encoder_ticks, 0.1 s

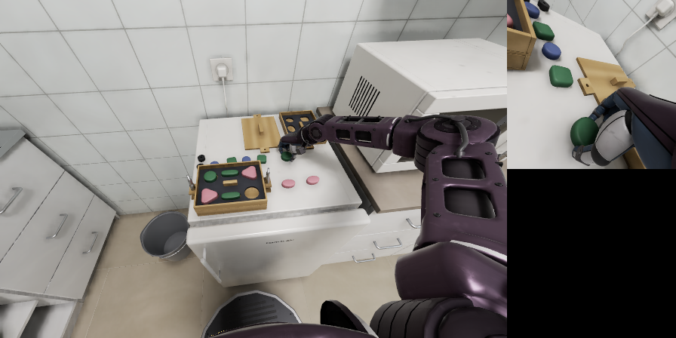R joints 93 49 -118 82 95 -27 0, 588 -220 15, 0 0 -100, 86 52 0, 24, tips 13 13 105, 13 63 105, 6 37 61, -8 34 55, -18 33 49. Torso joints 647. Base. Camera 127 -16 514, 63 -11 -77, -17 -99 0
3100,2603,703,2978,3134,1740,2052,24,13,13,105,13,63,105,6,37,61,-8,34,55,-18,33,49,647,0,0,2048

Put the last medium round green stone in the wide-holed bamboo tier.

3116,2599,702,2989,3124,1728,2075,9,14,25,103,14,51,103,6,37,59,-8,34,52,-17,33,47,647,0,0,2048
